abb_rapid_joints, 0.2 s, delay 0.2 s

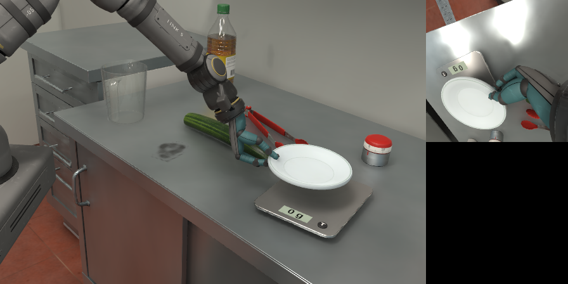R joints 43 46 -23 93 -32 22 -102, 225 -527 74, -26 -92 -28, 7 27 -96, 0, tips 12 33 104, 18 44 105, 3 44 105. Torso joints 521. Camera -614 -414 514, 90 1 -44, 3 -100 5
MoveAbsJ [42.7,46.0,-22.8,92.7,-32.0,22.3,-102.2], vmax, fine, tool0;
g_MoveTo 0.0;
Set_thumb [12.4,33.3,104.2];
Set_index [17.9,44.1,104.7];
Set_middle [2.5,43.8,104.7];
Set_torso [521.0];

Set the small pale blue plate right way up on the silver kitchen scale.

MoveAbsJ [58.5,50.6,-9.2,80.7,-25.3,29.4,-117.1], vmax, fine, tool0;
Set_thumb [18.6,70.9,79.7];
Set_index [15.5,21.2,90.7];
Set_middle [4.6,31.0,96.9];
